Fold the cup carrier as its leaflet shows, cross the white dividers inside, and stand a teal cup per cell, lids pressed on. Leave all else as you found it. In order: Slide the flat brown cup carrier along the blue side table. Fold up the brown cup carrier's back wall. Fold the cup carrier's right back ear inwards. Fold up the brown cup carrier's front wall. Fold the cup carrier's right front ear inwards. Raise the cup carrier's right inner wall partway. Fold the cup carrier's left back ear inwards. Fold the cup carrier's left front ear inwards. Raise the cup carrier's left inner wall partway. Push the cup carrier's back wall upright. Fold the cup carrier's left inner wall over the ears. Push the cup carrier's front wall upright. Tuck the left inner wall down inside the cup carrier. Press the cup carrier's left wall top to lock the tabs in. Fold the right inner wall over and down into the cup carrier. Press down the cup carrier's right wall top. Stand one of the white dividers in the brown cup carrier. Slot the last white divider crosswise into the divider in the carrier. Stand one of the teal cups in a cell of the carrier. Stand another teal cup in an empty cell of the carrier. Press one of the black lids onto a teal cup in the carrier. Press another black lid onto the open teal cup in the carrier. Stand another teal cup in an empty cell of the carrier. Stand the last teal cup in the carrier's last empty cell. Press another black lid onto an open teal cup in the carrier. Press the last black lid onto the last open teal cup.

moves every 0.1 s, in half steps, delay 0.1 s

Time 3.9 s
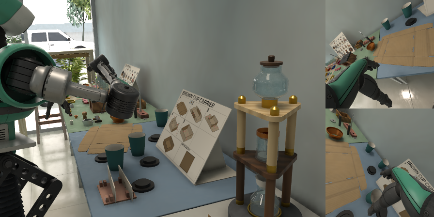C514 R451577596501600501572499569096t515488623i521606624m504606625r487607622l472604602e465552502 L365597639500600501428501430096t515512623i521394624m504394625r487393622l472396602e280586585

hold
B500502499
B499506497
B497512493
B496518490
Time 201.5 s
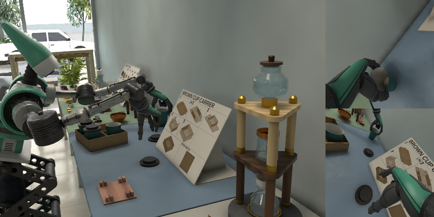C514 R481600561500600500549500587096t515491624i523603625m507603625r490540566l478539559e404570493 L495613689500600500400500499067t515494624i524413625m507411625r490460564l479461557e389584691

Lt501488500r500500497l501499498
Ll500500498
L500476500i500506500m500507500r500500497l500500498
L500436500
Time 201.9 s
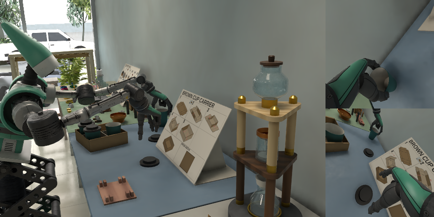C514 R481600561500600500549500587096t515491624i523603625m507603625r490540566l478539559e404570493 L495611689500600500400500499066t515495624i524414625m507413625r490460560l479460554e389584691

L494406497t500487500r500499497l500499498
L483400491500502500500
L462424481500504500500
L435464466500506502500r500499498l500499498e470526547
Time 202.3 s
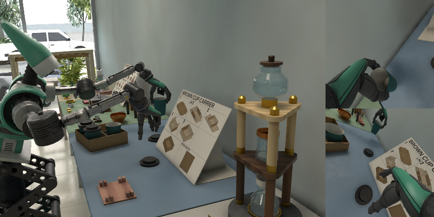C514 R481600561500600500549500587096t515491624i523603625m507603625r490540566l478539559e404569493 L491592686501600500400501501066t515495624i524414625m507413625r490459558l479459552e389577693

L414494455498508502500e457548558
L405502450498508502500
L403500448498508502500r499498499
L401500446500510502500
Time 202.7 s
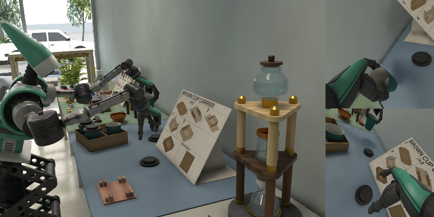C514 R481600562500600500549500587096t515491624i523603625m507603625r490540566l478539559e404570493 L472591676501600500400501506066t515495624i524414625m507413625r490458556l478458551e380587704

L401502448500510502500
L403502448498508502500
L403500448498508502500
L403500448498510504500e472516521
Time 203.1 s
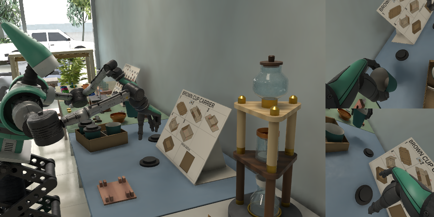C514 R481600561500600500549500587096t515491624i523603625m507603625r490540566l478539559e404570493 L451591665501600501401501513066t515495624i524414625m507413625r490457556l478458551e372594709

L403500448498510504500e474512518
L403500448498508502500e477510514
L407504450500508502500e474496520
L414516453500508502500e474494520
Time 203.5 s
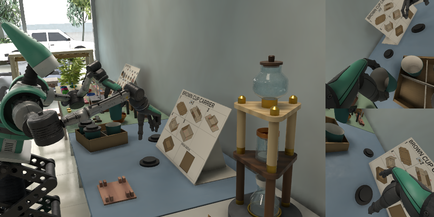C514 R481600561500600500549500587096t515491624i523603625m507603625r490540566l478539559e404570493 L430591654501600501402501519066t515495624i524414625m507413625r490457556l478458551e366595714

L433518464498506502500e481502514
L466512481
hold
hold
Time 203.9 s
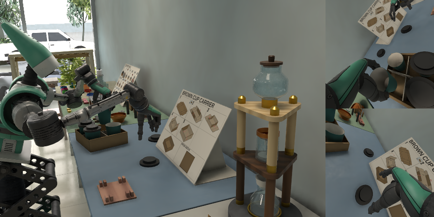C514 R481600561500600500549500587096t515491624i523603625m507603625r490540566l478539559e404570493 L421594650500600500402500522066t515495624i524414625m507413625r490457556l478458551e364595715

hold
L502522496
L503546492
L501556494
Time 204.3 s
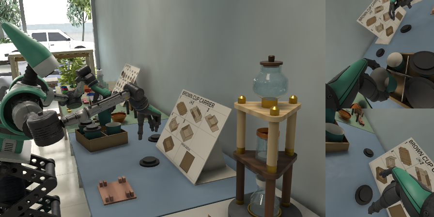C514 R481600561500600500549500587096t515491624i523603625m507603625r490540566l478539559e404570493 L422599649500600500402500522066t515495624i524414625m507413625r490457556l478458551e362598715

L500556496
L498552498
L498544500
L500532500
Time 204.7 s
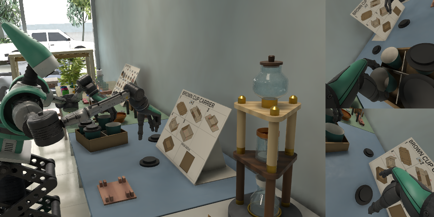C514 R481600561500600500549500587096t515491624i523603625m507603625r490540566l478539559e404570493 L422610648500600500402500522066t515495624i524414625m507413625r490457556l478458551e357603716

L500522500
hold
hold
hold
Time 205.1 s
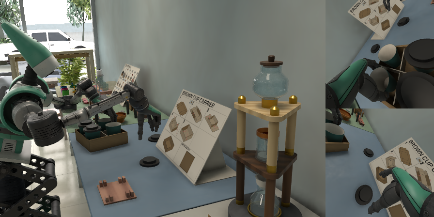C514 R480600561500600500549500587096t515491624i523603625m507603625r490540566l478539559e404570493 L422613648500600500402500522066t515495624i524414625m507413625r490457556l478458551e355604716

R500480500t500504500i500499500m500497500 Lt501490500i499505500m500505500
R500472500t500510500i500493500m500492500 L500500500t500497500i500502500m500502500
R500518500t500513500i500490500m500488500 Lt500501500i500499500m500499500
R500578500t500505500i500489500m500490500 L500498500t500501500i500498500m500499500
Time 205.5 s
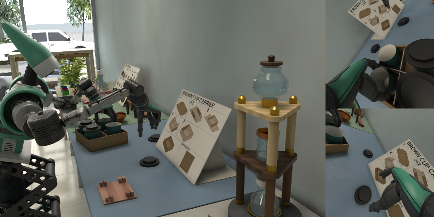C514 R481599561500600500549500587081t515500624i523596626m506595625r490540566l478539559e404570493 L422613648500600500402500522068t515496624i524414625m507412625r490457556l478458551e356604716

R500608500t500505500i500497500m500495500 Lt500502500i500498500m500498500
R500602500m499500500 L500496500t500502500i500498500m500498500
R498562500t500508500i500501500m500499500r500500499 Lt500505500i500493500m500494500r500501501l500501501
R498520500t500501500i500499500r499500500 L500488500t500510500i500489500m500490500r500501502
